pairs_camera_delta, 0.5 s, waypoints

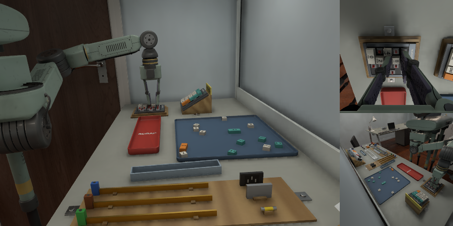R -70 -55 1013, 6 95 29, 100 -6 -1, 22. Base. Camera 288, -6 -96 -29

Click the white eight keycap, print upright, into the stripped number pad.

position x=+0 y=-2 z=-3 rotation rx=+0.0 ry=+0.0 rz=+0.0 grip=-14 | base forward=+0 left=+0 turn_left=+0.0
